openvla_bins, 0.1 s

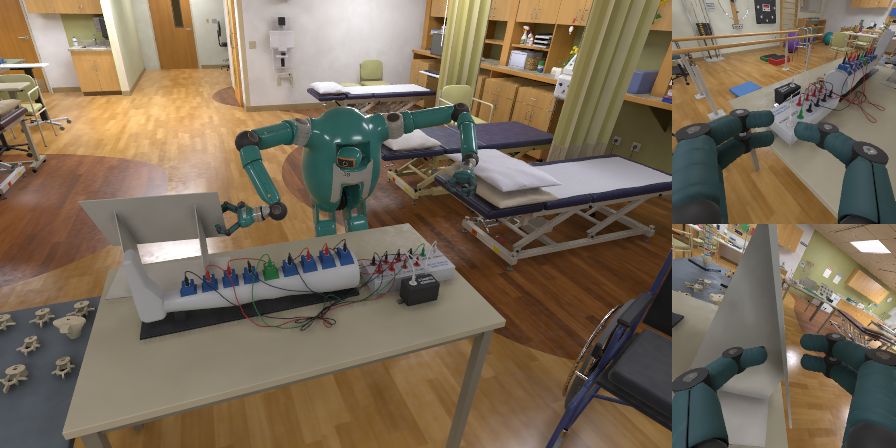R -448 -11 1449, -99 16 -3, -15 -85 51, 31, tips 0 -25 129, 12 23 131, -12 24 131. L 498 -128 1592, -42 66 -62, -90 -22 38, 19, tips 0 19 130, 12 -17 130, -12 -17 130. Base. Camera 912, 2 -87 -49

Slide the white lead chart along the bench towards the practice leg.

139 126 128 127 120 120 63 128 128 128 128 128 128 128 128 128 128 128 128 128 128 128 38 128 128 128 128 128 128 128 128 128 128 128 128
